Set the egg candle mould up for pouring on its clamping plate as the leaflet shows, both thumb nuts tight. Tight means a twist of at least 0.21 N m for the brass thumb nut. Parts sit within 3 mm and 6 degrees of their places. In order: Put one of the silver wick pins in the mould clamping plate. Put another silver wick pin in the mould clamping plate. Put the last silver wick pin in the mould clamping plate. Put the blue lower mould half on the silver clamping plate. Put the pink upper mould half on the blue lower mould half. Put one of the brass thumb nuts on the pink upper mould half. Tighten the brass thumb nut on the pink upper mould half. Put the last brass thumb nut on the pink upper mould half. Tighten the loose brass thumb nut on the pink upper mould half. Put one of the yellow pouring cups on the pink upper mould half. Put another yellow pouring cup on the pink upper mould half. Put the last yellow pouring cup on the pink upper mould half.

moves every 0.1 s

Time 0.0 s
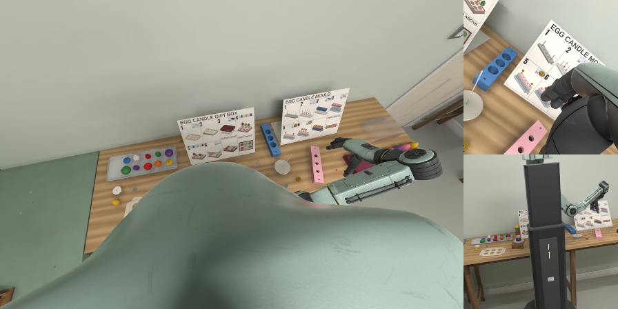C564 R617652320500600500477500597115t519487648i527625649m505626650r484626645e557635267

hold
Rm500498500
Ri497500500m500477498r500488501
Ri495500500m501448482r500451492
Ri493500499m502435455r502429465
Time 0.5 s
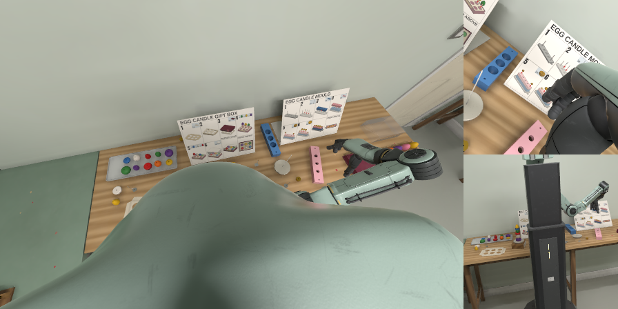C564 R617652320500600500477500597100t519487648i524625649m506587641r483594644e557635267

Rm502452449r503438437
Rm502478463r503470443
Rm501495485
Rm501498492r500500491
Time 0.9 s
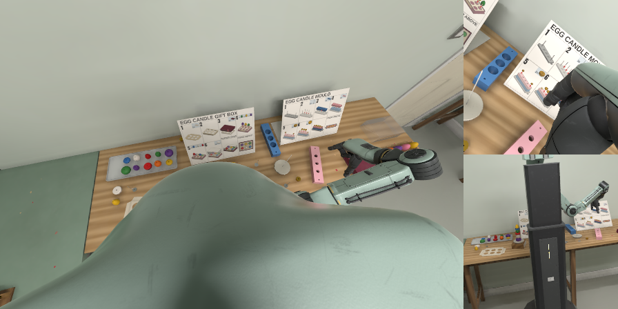C564 R617652320500600500477500597081t520487647i520621650m508553595r486548581e557635267

Ri499500500m500500494r500500498
R500498501500501500500t500503501i500497500
R500496503500503499500t500507501i500494500
R500497505500506498500t500510501i500491500
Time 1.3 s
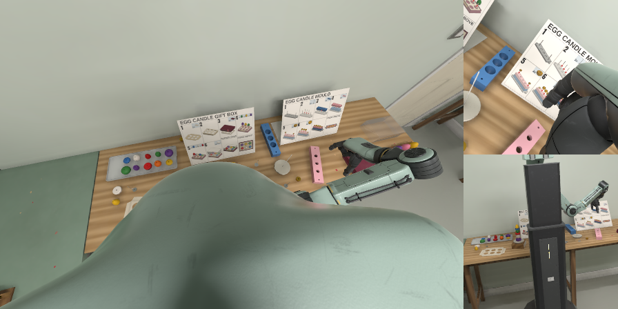C564 R617651321501600500480500598073t520492649i520615650m508553590r486548580e557636268

R500501507501509498500t500511501i500491500
R499503508501512499500t500511500i500490500
R497504509500515501500t500511500i500489500
R495505509500517503500t500510500i500489500
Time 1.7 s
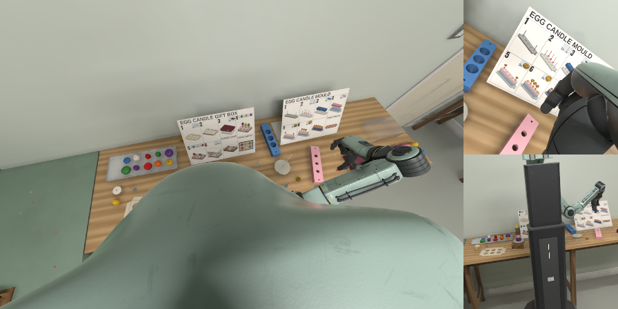C564 R616653325501600500500500600053t520506649i520602650m508553590r486548580e552639268

R494506509500517504500t500510500i500489500
R493507508500517504500t500510500i500489500
R493507508501518504500t500509500i500489500
R493508507502518505500t500509500i500489500
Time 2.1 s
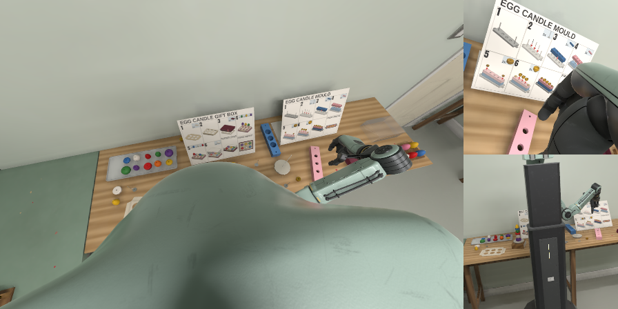C564 R613656328494600502527500596035t520517649i520589650m508553590r486548580e546643268

R493507507502517506500t500510500i501489500
R493507507503516506500t500510500i501488500
R493508507503517505500t500510500i501494500
R492508506503517505500t500511500i500494500
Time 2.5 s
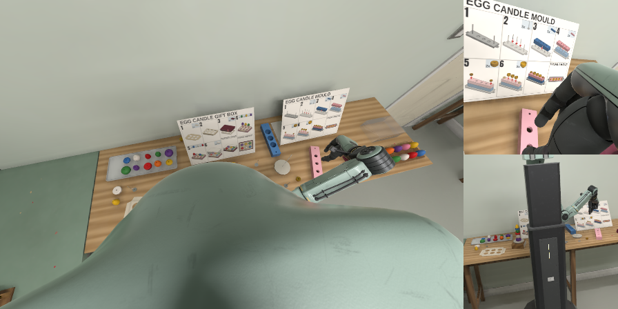C564 R610659332486599508551500586018t520528649i521578650m508553590r486548580e540646267

R491508506504516505500t500507500i500499500
R492508506504516505500t500507498i501489498m500500499r500500499
R492508506504517505500t500501500i500499500m500499500r500501500
R492508506505517505500t500503500m500499500
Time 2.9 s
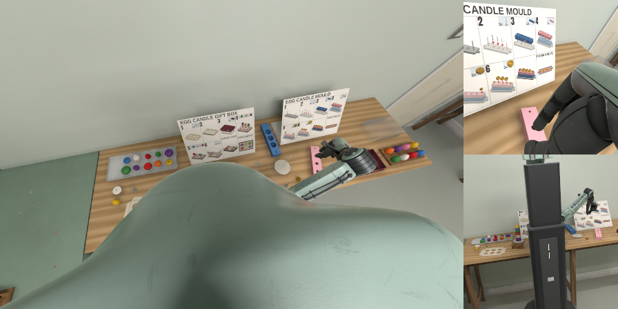C564 R606663335481596519572500570008t520535648i521572650m508552589r486549579e532650265

R492508505505516504500t501508498i501495498m500500499r500500499
R493507504505514504500t500501500i500502500m500501500r500499500
R494505504504511503500t500502500i500499500
R495504503503509502500t499497501i499505501m500500501r500500501
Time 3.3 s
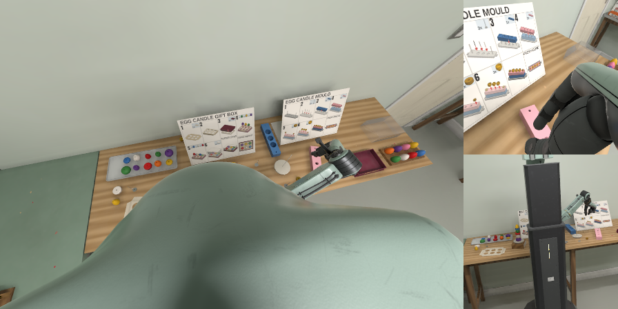C564 R603665337481594529584500554005t520538648i521573650m508553589r486548580e525653263

R496504502502507501500
R498502502
R499500501501501500500
R500500500
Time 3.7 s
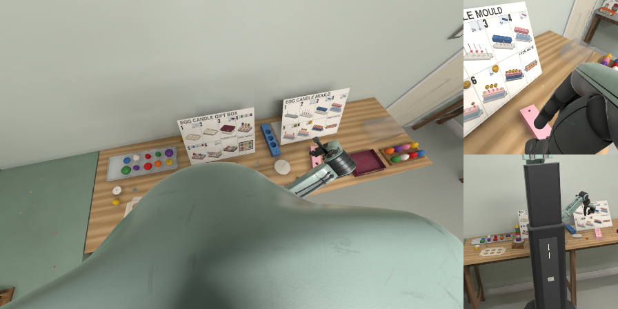C564 R602666338482593532587500550007t520537648i521574650m508553590r486548580e523654262

hold
hold
B497500500
B489500500
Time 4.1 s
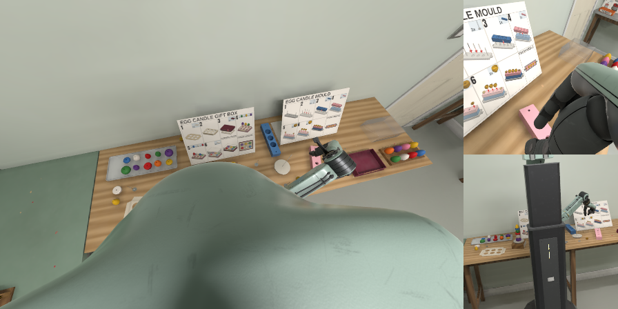C564 R602666338482593532587500550007t520537648i521574650m508553590r486548580e523654262

B478500500
B467500500
B458500500
B451500500
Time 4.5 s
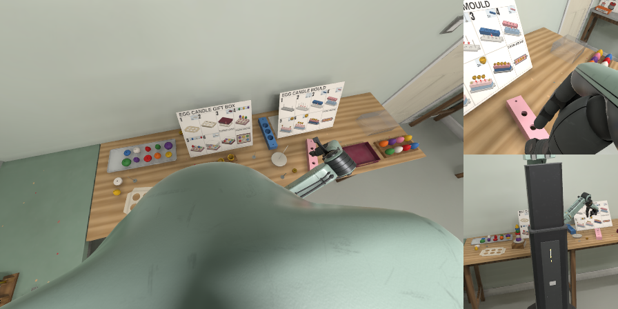C564 R602666338482593532587500550007t520537648i521574650m508553590r486548580e522654265

B446500500
B444500500
B444500500
B446500500
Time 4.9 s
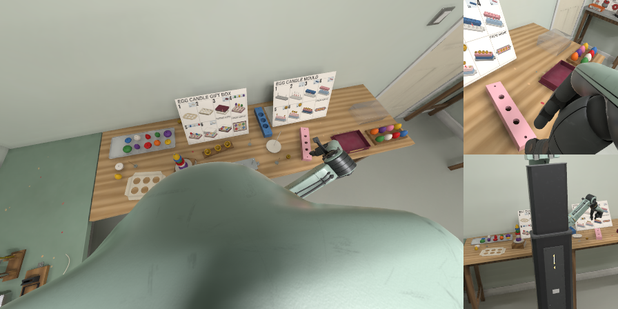C564 R602666338482593532587500550007t520537648i521574650m508553590r486548580e522654265

B450500500
B457500500
B465500500
B475500500
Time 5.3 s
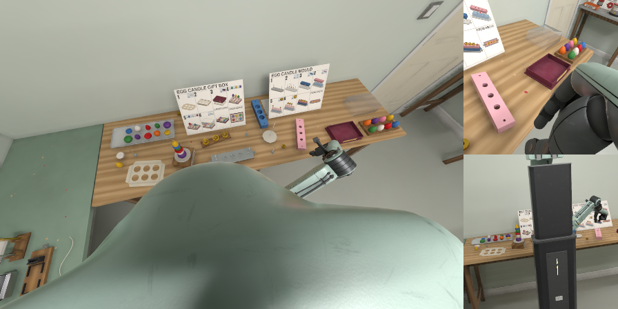C564 R602666338482593532587500550007t520537648i521574650m508553590r486548580e522654264

B486500500
hold
hold
hold
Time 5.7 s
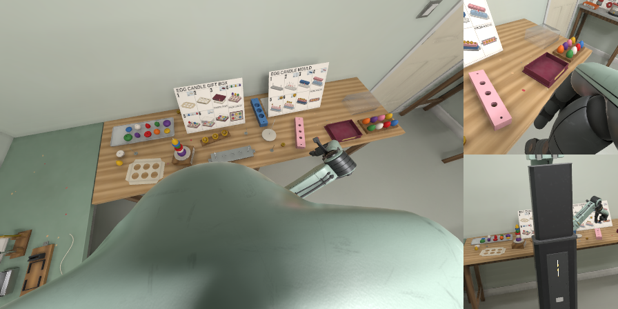C564 R602666338482593532587500550007t520537648i521574650m508553590r486548580e523654262

hold
hold
hold
hold
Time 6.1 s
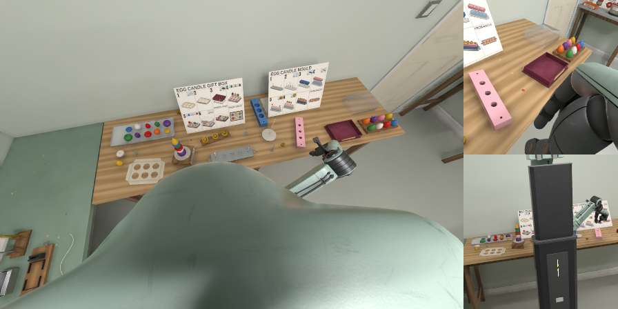C564 R602666338482593532587500550007t520537648i521574650m508553590r486548580e522654263

hold
R495503501501502500500
R490505501502505501500
R484508501503507502500
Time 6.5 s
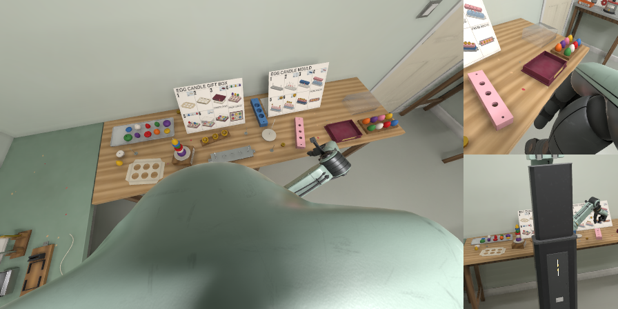C564 R599668338482592535589500545007t520537648i521574650m508553590r486548580e520655261

R478512503504509502500
R473515505505512502500
R469517505505515502500
R466519505506516501500
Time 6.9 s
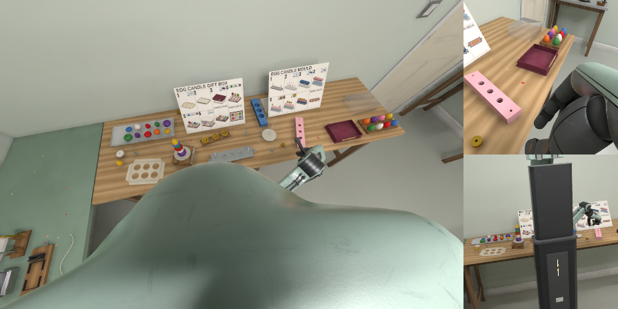C564 R587674341488589545596500527007t520537648i521574650m508553590r486548580e506658255

R464520506506516501500
R465520507505515501500
R468520508505514501500
R471520510504513501500
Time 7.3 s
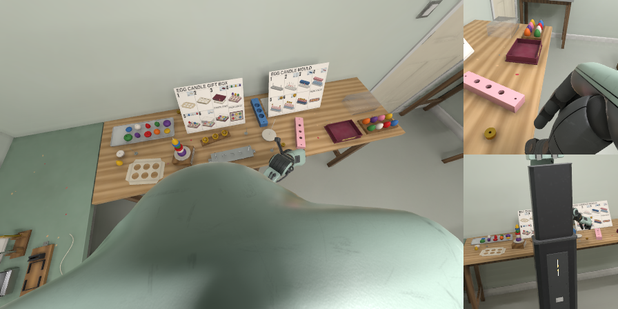C564 R573683344498585553600500504007t520537648i521574650m508553590r486548580e494659244

R473521512503513500500
R476523516503512500500
R480524520503510500500
R488522522502507501500
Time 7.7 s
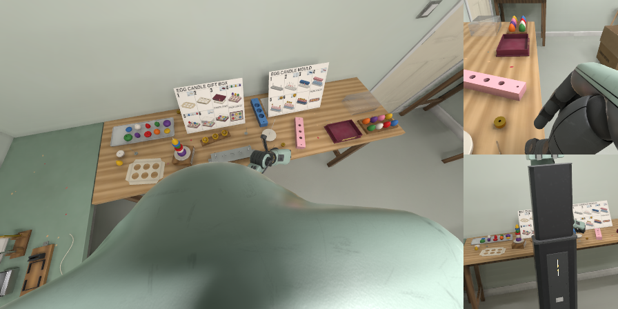C564 R564693352508583556599499487007t520537648i521574650m508553590r486548580e493659242

R494520521501504501500
R498515516
R500509511
R501503506
